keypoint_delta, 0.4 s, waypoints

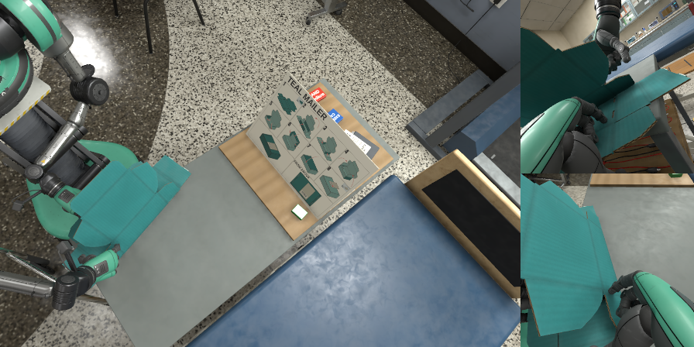R -364 1076 157, -46 81 36, 87 32 38, 54, tips 13 2 123, 16 98 125, 6 44 75, -10 40 67, -22 39 59. L -431 1149 267, 41 85 -33, -75 52 40, 48, tips 15 -5 123, 16 -93 126, 6 -44 74, -10 -40 66, -21 -39 60. Base. Camera 1141, 11 92 37, 99 -12 0

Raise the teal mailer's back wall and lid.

R466508392565434646599431583t502492501i500503501m500499499r500500500l500500500 L520500543523488486500494496t501489490i500508500m500500499r500500499l500500500 B500500500
